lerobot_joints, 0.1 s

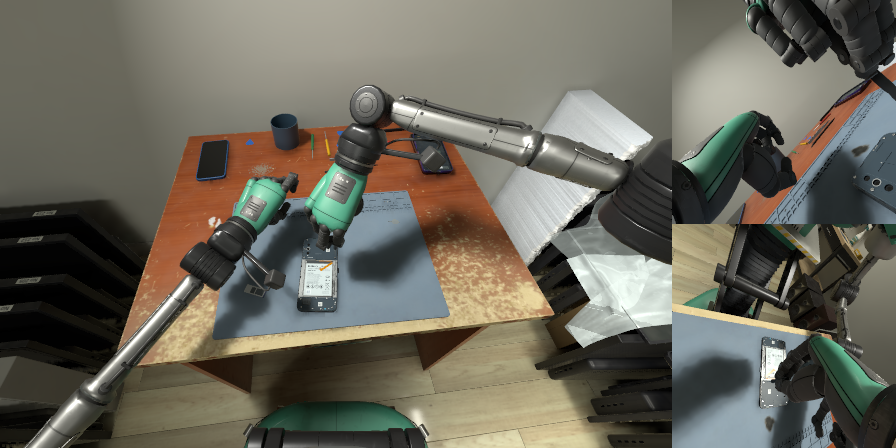R joints 84 26 -84 88 110 -84 -94, 428 -4 847, 10 5 -99, -87 49 -7, 0, tips 13 38 124, 21 48 122, 4 54 123, -9 33 67, -19 34 62. L joints 6 29 -24 111 -5 -8 22, 549 96 825, 73 -26 -63, -52 38 -76, 10, tips 17 -29 107, 18 -65 108, 6 -43 74, -10 -40 66, -21 -40 60. Torso joints 218. Base. Head 0 44. Camera 148 0 1259, 60 0 -80, 0 -100 0
{"right_j1.pos": 83.9, "right_j2.pos": 26.3, "right_j3.pos": -84.3, "right_j4.pos": 87.6, "right_j5.pos": 110.0, "right_j6.pos": -84.2, "right_j7.pos": -94.3, "right_grip.pos": 0, "right_thumb_x.pos": 12.8, "right_thumb_y.pos": 38.2, "right_thumb_z.pos": 124.5, "right_index_x.pos": 20.6, "right_index_y.pos": 48.1, "right_index_z.pos": 122.5, "right_middle_x.pos": 4.1, "right_middle_y.pos": 54.1, "right_middle_z.pos": 122.8, "right_ring_x.pos": -8.8, "right_ring_y.pos": 32.6, "right_ring_z.pos": 67.2, "right_little_x.pos": -19.3, "right_little_y.pos": 34.1, "right_little_z.pos": 62.4, "left_j1.pos": 5.8, "left_j2.pos": 29.3, "left_j3.pos": -23.6, "left_j4.pos": 110.7, "left_j5.pos": -4.8, "left_j6.pos": -8.3, "left_j7.pos": 21.7, "left_grip.pos": 11, "left_thumb_x.pos": 17.3, "left_thumb_y.pos": -28.9, "left_thumb_z.pos": 106.6, "left_index_x.pos": 17.8, "left_index_y.pos": -65.4, "left_index_z.pos": 108.1, "left_middle_x.pos": 5.9, "left_middle_y.pos": -43.2, "left_middle_z.pos": 73.9, "left_ring_x.pos": -9.7, "left_ring_y.pos": -39.9, "left_ring_z.pos": 65.8, "left_little_x.pos": -20.9, "left_little_y.pos": -39.5, "left_little_z.pos": 59.5, "t1.pos": 217.7, "forward.pos": 0.0, "left.pos": 0.0, "turn_left.pos": 0.0, "pan.pos": 0.1, "tilt.pos": 43.9}

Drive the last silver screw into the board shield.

{"right_j1.pos": 83.9, "right_j2.pos": 26.3, "right_j3.pos": -84.3, "right_j4.pos": 87.5, "right_j5.pos": 110.0, "right_j6.pos": -84.3, "right_j7.pos": -94.3, "right_grip.pos": 0, "right_thumb_x.pos": 11.0, "right_thumb_y.pos": 46.1, "right_thumb_z.pos": 121.7, "right_index_x.pos": 20.3, "right_index_y.pos": 46.6, "right_index_z.pos": 122.0, "right_middle_x.pos": 4.7, "right_middle_y.pos": 49.0, "right_middle_z.pos": 120.3, "right_ring_x.pos": -9.0, "right_ring_y.pos": 32.6, "right_ring_z.pos": 66.8, "right_little_x.pos": -18.3, "right_little_y.pos": 34.2, "right_little_z.pos": 62.6, "left_j1.pos": 5.8, "left_j2.pos": 29.3, "left_j3.pos": -23.6, "left_j4.pos": 110.8, "left_j5.pos": -4.8, "left_j6.pos": -8.3, "left_j7.pos": 21.7, "left_grip.pos": 11, "left_thumb_x.pos": 17.3, "left_thumb_y.pos": -28.4, "left_thumb_z.pos": 106.8, "left_index_x.pos": 17.8, "left_index_y.pos": -64.7, "left_index_z.pos": 108.0, "left_middle_x.pos": 5.8, "left_middle_y.pos": -43.3, "left_middle_z.pos": 74.1, "left_ring_x.pos": -9.7, "left_ring_y.pos": -40.3, "left_ring_z.pos": 65.1, "left_little_x.pos": -20.7, "left_little_y.pos": -39.5, "left_little_z.pos": 59.7, "t1.pos": 217.7, "forward.pos": 0.0, "left.pos": 0.1, "turn_left.pos": 0.0, "pan.pos": 0.2, "tilt.pos": 43.9}
